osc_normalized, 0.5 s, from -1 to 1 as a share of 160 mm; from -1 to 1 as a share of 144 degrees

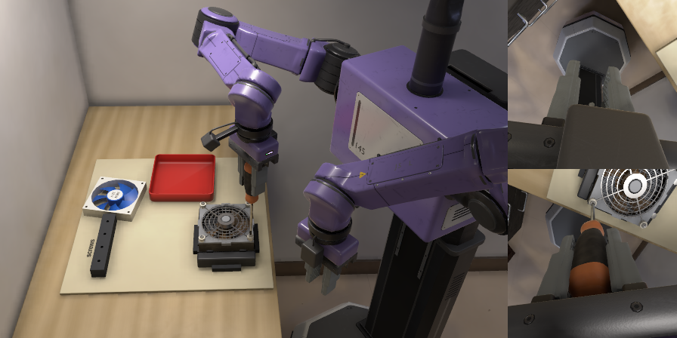R 381 -78 230, 0 0 -100, 15 -99 0, 30. L 370 158 183, 0 0 -100, 24 -97 0, 27. Camera 783 638 948, -38 -67 -64, -88 48 2

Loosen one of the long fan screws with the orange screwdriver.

[-0.004, 0.001, 0.001, 0.002, 0.001, 0.422, 0.57, 0.000, 0.000, 0.000, 0.000, 0.000, 0.000, 0.44]
